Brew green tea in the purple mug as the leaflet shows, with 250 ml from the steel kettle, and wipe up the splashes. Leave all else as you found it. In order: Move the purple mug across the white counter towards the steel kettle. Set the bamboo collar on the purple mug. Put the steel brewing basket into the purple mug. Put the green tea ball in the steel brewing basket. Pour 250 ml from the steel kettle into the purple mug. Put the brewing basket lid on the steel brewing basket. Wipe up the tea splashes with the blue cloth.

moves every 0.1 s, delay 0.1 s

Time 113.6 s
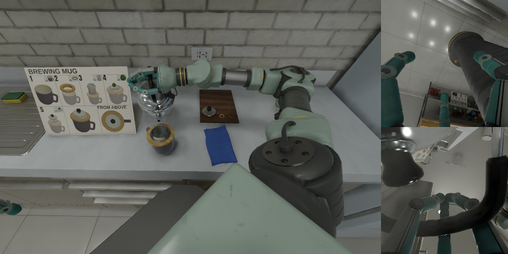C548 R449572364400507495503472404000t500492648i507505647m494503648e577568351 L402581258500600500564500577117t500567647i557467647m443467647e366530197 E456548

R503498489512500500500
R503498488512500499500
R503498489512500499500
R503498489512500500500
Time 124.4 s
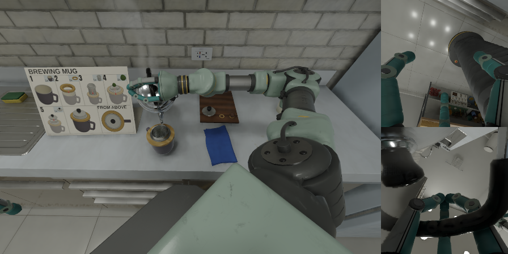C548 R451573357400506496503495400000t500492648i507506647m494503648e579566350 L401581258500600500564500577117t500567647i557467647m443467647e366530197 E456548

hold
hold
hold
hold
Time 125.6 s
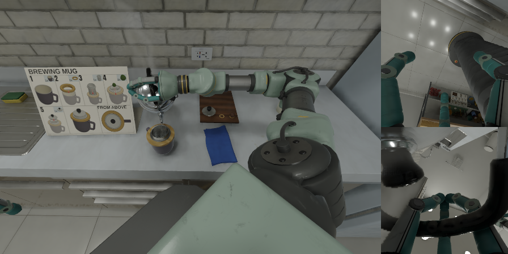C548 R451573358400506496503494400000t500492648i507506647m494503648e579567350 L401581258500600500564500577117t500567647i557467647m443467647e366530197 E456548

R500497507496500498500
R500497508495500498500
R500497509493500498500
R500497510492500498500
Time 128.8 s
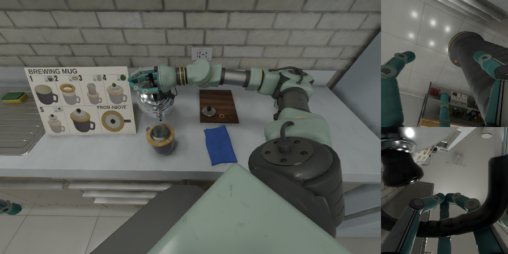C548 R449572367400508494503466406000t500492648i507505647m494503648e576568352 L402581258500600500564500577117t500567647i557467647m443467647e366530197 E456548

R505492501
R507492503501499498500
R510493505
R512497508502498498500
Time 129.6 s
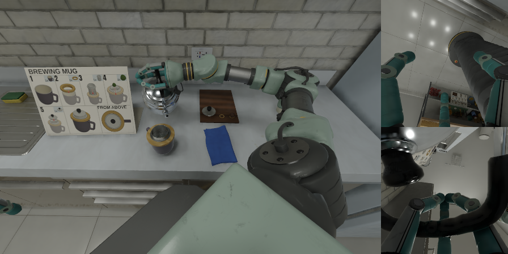C548 R455572373401509492504466406000t500492648i507505647m494503648e579568350 L402581258500600500564500577117t500567647i557467647m443467647e366530197 E456548

R521524517
R519527516501498498500
R516528514500498497500
R512526513499498497500
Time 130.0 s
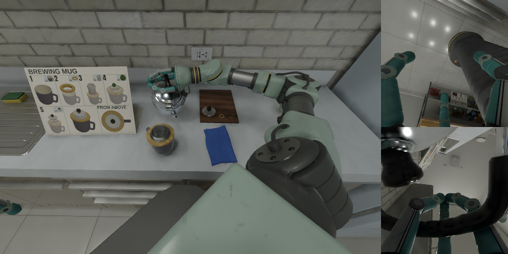C548 R462581379401510489507465406000t500492648i507505647m494503648e580571348 L401581258500600500564500577117t500567647i557467647m443467647e366530197 E456548

R509524513498499497500
R506520513497499497500
R503515513495500497500
R500510513494500497500
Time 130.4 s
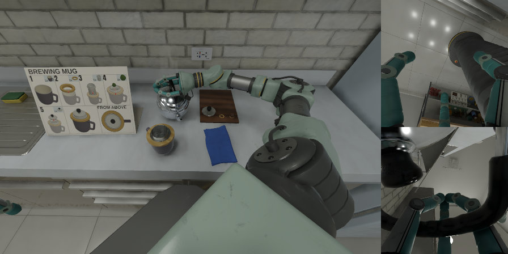C548 R465590384402512487507461408000t500492648i507505647m494503648e579575348 L401581258500600500564500577117t500567647i557467647m443467647e366530197 E456548

R498507513493500497500
R497503514492500496500
R497501515491500496500
R496499516490500496500
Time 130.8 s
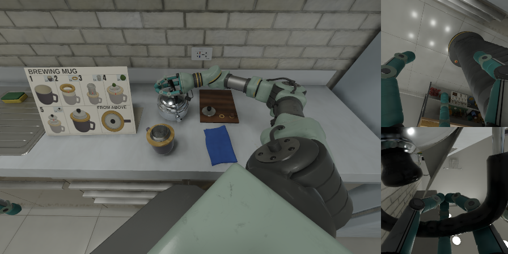C548 R464593390402513486506450414000t500492647i507505647m494503648e574577350 L401581258500600500564500577117t500567647i557467647m443467647e366530197 E456548

R496499517490500496500
R496499516490500496500
R496499516490501496500
R496499514490501496500
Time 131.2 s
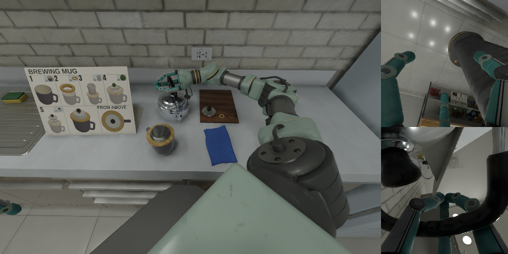C548 R463594396402514484505439421000t500492647i507505647m494503648e567578353 L401581258500600500564500577117t500567647i557467647m443467647e366530197 E456548

R497500514490501496500
R497500512489501496500
R498501511488500498500
R497500509488500498500
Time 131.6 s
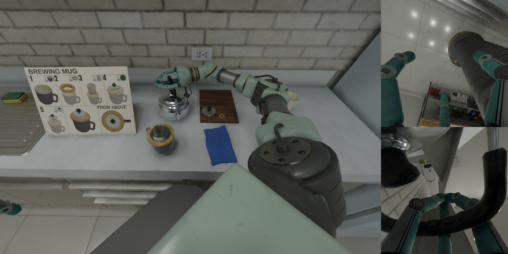C548 R462595401403514483502428430000t500492647i507505647m494503648e562578355 L401581258500600500564500577117t500567647i557467647m443467647e366530197 E456548

R498500507489501497500
R498499505491501497500
R499499503492501497500
R499500502494501498500
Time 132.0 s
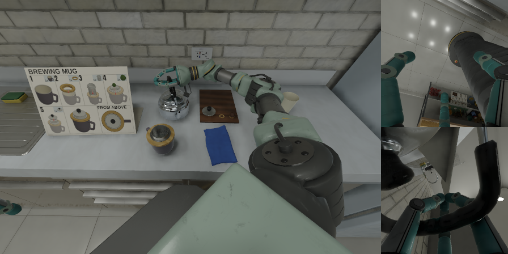C548 R461595404403514482500421439000t500492647i508505647m494503648e559578356 L402581258500600500564500577117t500567647i557467647m443467647e366530197 E456548

R500500501495501498500t500504499
hold
R500499499498500499500m504498498
Rt500504498
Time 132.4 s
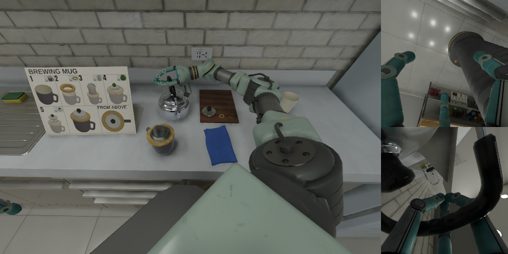C548 R461596405403515482498418443000t500493648i508505647m494504648e557577357 L401581258500600500564500577117t500567647i557467647m443467647e366530197 E456548

hold
hold
Rt500503498
hold
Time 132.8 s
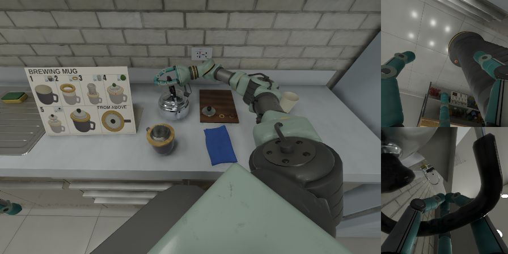C548 R461596405403515481498417444000t500493648i507505647m494504648e557577357 L401581258500600500564500577117t500567647i557467647m443467647e366530197 E456548

R499498498
hold
hold
hold
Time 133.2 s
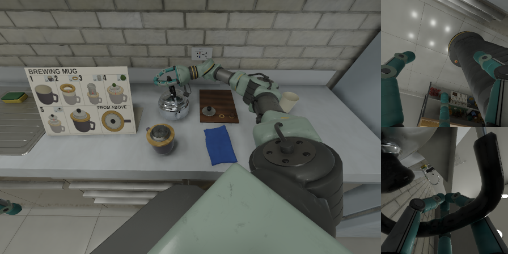C548 R460596405403515481498417444000t500493647i507505647m494504648e557577357 L401581258500600500564500577117t500567647i557467647m443467647e366530197 E456548

R500499500493501496500
R499500502486502493500m503498498
R499500503480503490500
R499501504479504489500
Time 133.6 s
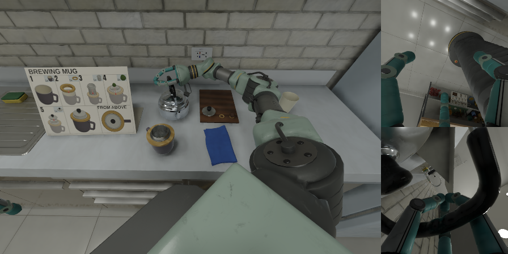C548 R460596406404518481492411454000t500493647i507505647m494504648e555576358 L401581258500600500564500577117t500567647i557467647m443467647e366530197 E456548

R500500504479504489500
R502500504481504489500
R504500503485504489500t500501499i499499499m502499498
R506499502490503490500t500498499i500499499m499500498
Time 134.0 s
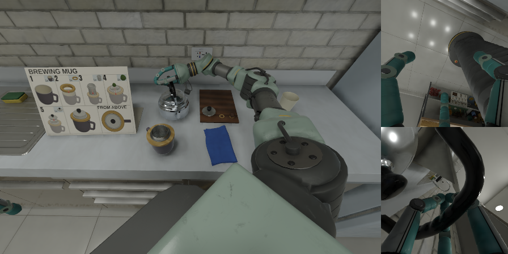C548 R461597408405526480479405476000t500493647i507505647m494504648e553573359 L402581258500600500564500577117t500567647i557467647m443467647e366530197 E456548

R508498502494503490500t500492500i505502500m493504499
R509498501495502490500t500496500i502501500m497502499
R509497501496502491500t500492500i507504500m492504500
R509497501495502491500t500497500i503502500m497501500
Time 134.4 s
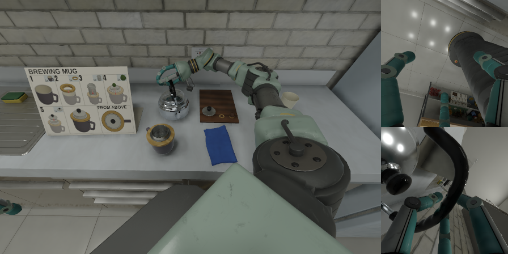C548 R463597409408535481468407484010t500486647i511506647m489507647e554569360 L402581258500600500564500577117t500567647i557467647m443467647e366530197 E456548

R510497501496503491500t500493500i507504500m493503500
R510497501496503490500t500497500i504502500m497502500
R511496501496502490500t500494500i506504500m494504500
R513494501496502490500t500497500i503502500m497502500
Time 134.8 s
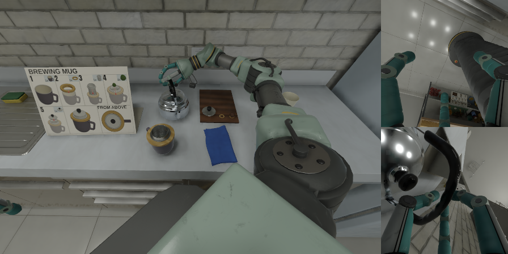C548 R467597410412544481457410489024t500480647i517510646m483510647e555565360 L401581258500600500564500577117t500567647i557467647m443467647e366530197 E456548

R519489502497502489500t500494500i505503500m495503500
R526484504499502486500t500497500
R535481503501501483500t500496500i504502500m496502500
R542482501503500480500
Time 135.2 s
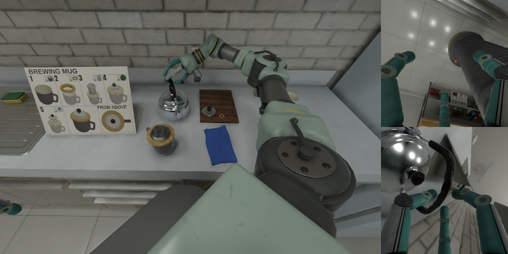C548 R475594411419556482444417492035t500475647i522513646m478513647e558559360 L402581258500600500564500577117t500567647i557467647m443467647e366530197 E456548

R544491496505499478500
R543501491506498477500
R541510487507497477500
R539516486507497477500t500501500
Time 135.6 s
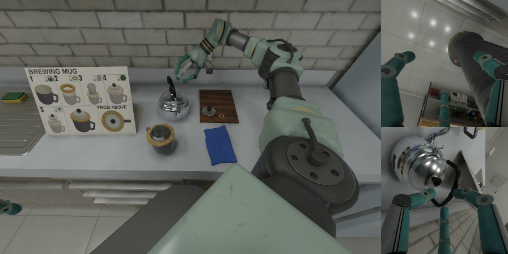C548 R490594410436576485425435487038t500473647i523513646m477513647e565552358 L401581258500600500564500577117t500567647i557467647m443467647e366530197 E456548

R538519486507497476500
R536521486506497476500
R536522487506497476500
R536523488507497476500i499500500m501500500
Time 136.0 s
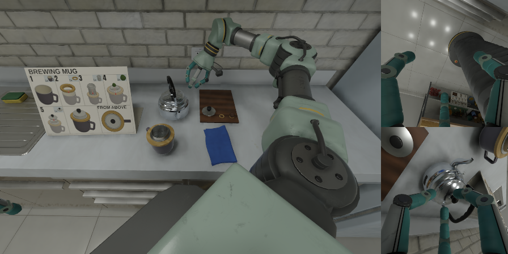C548 R503602406459591490411458480037t500474647i523513646m477513647e570550356 L401581258500600500564500577117t500567647i557467647m443467647e366530197 E456548

R536524488507497476500e507494496
R535525489507497476500
R536525489507498477500
R533524490506498478500
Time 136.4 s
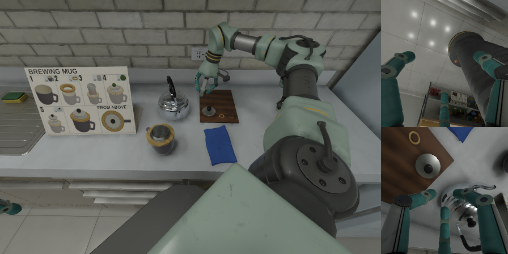C548 R516611403486599497404485475036t500474647i522513646m478513647e574549354 L401581258500600500564500577117t500567647i557467647m443467647e366530197 E456548

R524516492504498484500
R513508495502499491500
hold
hold
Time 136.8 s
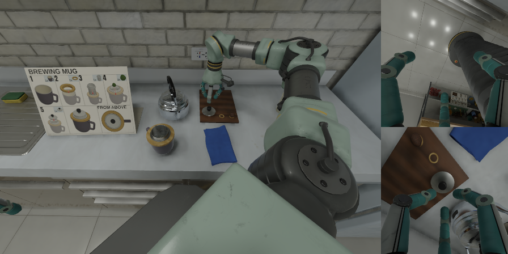C548 R522615401500600500404500473036t500474647i522513646m478513647e575549354 L401581258500600500564500577117t500567647i557467647m443467647e366530197 E456548

hold
R500515501
R500530503m500499500
R501541503
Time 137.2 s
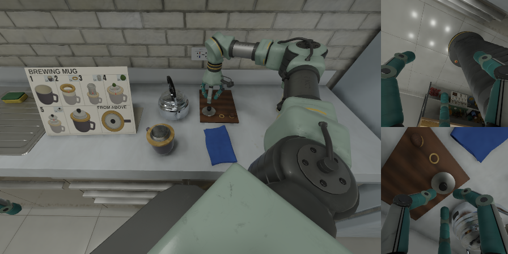C548 R522618402500600500404500473036t500474647i522513646m478513647e574549354 L401581258500600500564500577117t500567647i557467647m443467647e366530197 E456548

R500539501t500501500
R500531500t500505498i496497498m505497498
R500522498t500502500i498499500m502499500
R501512498t500504499i496497499m505498499
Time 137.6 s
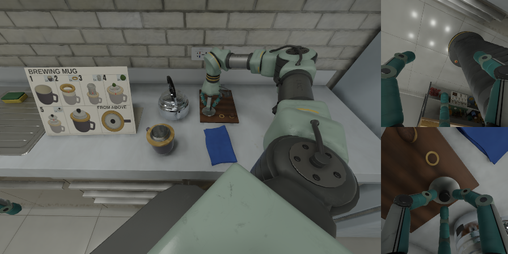C548 R522632403500600500404500473030t500477646i520512646m480511646e572554355 L401581258500600500564500577117t500567647i557467647m443467647e366530197 E456548

Rt500499501i501500501m499501501
hold
Rt500503501i498499501m502499501
Rt500505500i496498500m504498500
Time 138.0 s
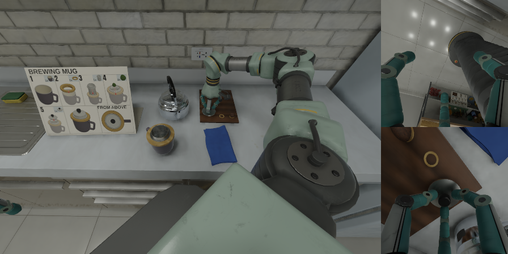C548 R523633403500600500404500473030t500477647i520511647m480512647e572555355 L401581258500600500564500577117t500567647i557467647m443467647e366530197 E456548

Rt500506500m504497500
Rt500505500i496498500m505497500
Rt500501500i496498500
Rt500503498i498499499m503498498
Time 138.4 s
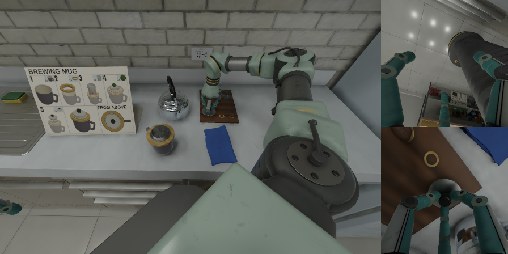C548 R523633403500600500404500473021t500482647i516509647m484510647e572555355 L401581258500600500564500577117t500567647i557467647m443467647e366530197 E456548

Rt500507496i493496496m508495495
Rt500512494i488493493m513492492
Ri487493493m513492493
Rt500507497i492495496m509495496
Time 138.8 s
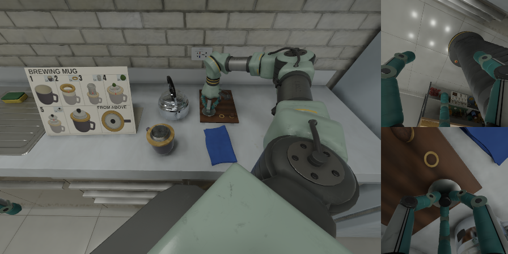C548 R523633403500600500404500473018t500484646i515509646m485509646e572555355 L401581258500600500564500577117t500567647i557467647m443467647e366530197 E456548

hold
hold
R492483491500499500500m509494495
R484469482500498500500
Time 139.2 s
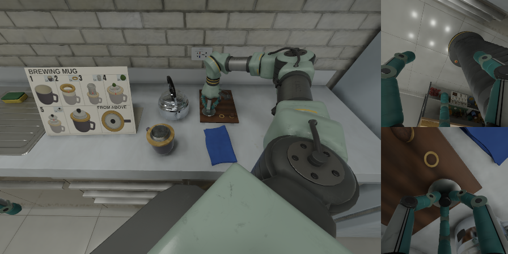C548 R522633402500600500404500473019t500484646i516509646m485509646e572555355 L401581258500600500564500577117t500567647i557467647m443467647e366530197 E456548

R474460471501495500500
R468462462500493500500
R463466457500492500500
R461468455500492500500
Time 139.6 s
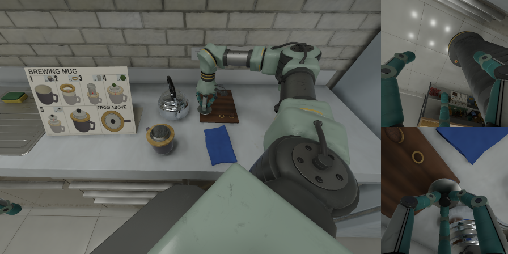C548 R514622393500600500405500468018t500483646i516509646m485509646e573552355 L401581258500600500564500577117t500567647i557467647m443467647e366530197 E456548

R460469454500492500500e482485507
R459470454500491500500e477486509
R458471453499491500500e472485510
R458473453499491500500
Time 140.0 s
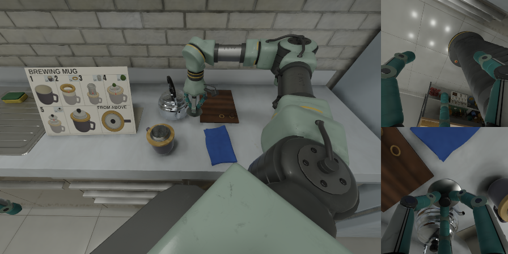C548 R499611377500600501409500458018t500483646i516509646m485509646e567547357 L401581258500600500564500577117t500567647i557467647m443467647e366530197 E456548

R458475453499491500500
R458476454500491500500
R456479455500492500500
R454484455500492500500
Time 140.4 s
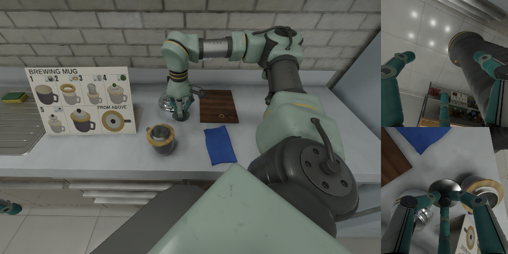C548 R484603362500600501414500449018t500483646i516509646m485509646e555543361 L401581258500600500564500577117t500567647i557467647m443467647e366530197 E456548

R452489455499492500500
R453494457499492500500
R466497469500494500500
hold
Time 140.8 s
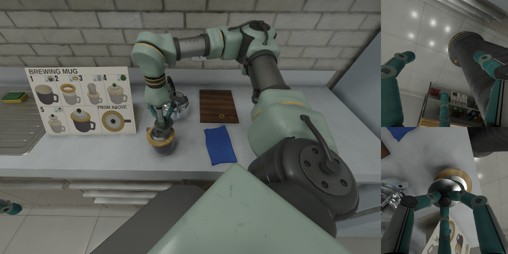C548 R471601350501600500419501442018t500483646i516509646m485509646e542541363 L401581258500600500564500577117t500567647i557467647m443467647e366530197 E456548

R495499494500499501500
hold
hold
hold
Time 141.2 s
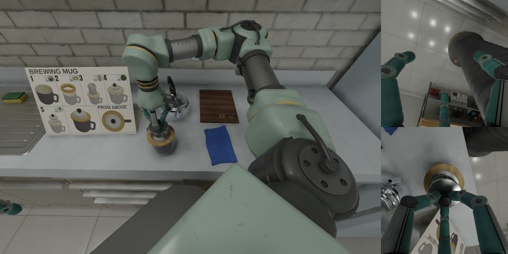C548 R468601347500600500420500441018t500483646i516509646m485509646e536541363 L402581258500600500564500577117t500567647i557467647m443467647e366530197 E456548

hold
hold
R501499501
hold
